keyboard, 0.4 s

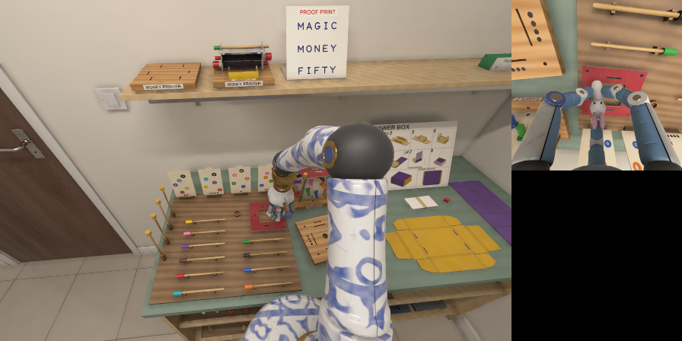R 85 678 491, -1 100 1, -94 -1 34, 14, tips 0 -14 146, 14 8 146, -14 8 146. Base. Head -2 43. Camera 1564, 0 68 73, 100 0 0

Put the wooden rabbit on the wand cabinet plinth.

> d106 s34 q3 x14
